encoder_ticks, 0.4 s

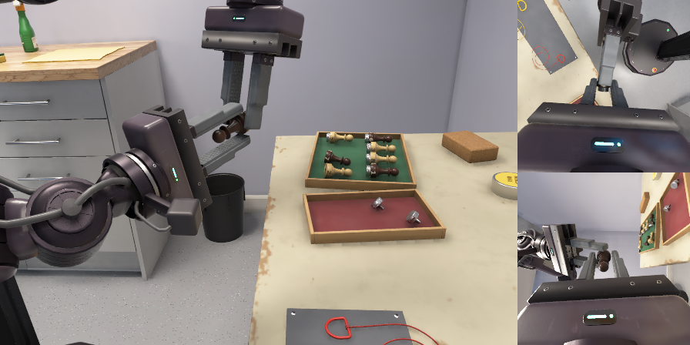R joints 45 7 -70 78 -17 26 -51, 445 284 192, -5 99 15, 6 15 -99, 29. L joints 130 71 -121 110 -80 25 -133, 443 298 201, 4 -29 -96, -99 -13 -1, 26. Torso joints 690. Camera 803 -10 350, -67 61 -43, 69 72 -5
2566,2125,1256,2938,1852,2344,1465,29,3525,2855,674,3301,1141,2337,539,26,690

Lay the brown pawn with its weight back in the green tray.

2567,2141,1258,2947,1844,2357,1468,38,3528,2863,673,3293,1132,2340,524,0,690
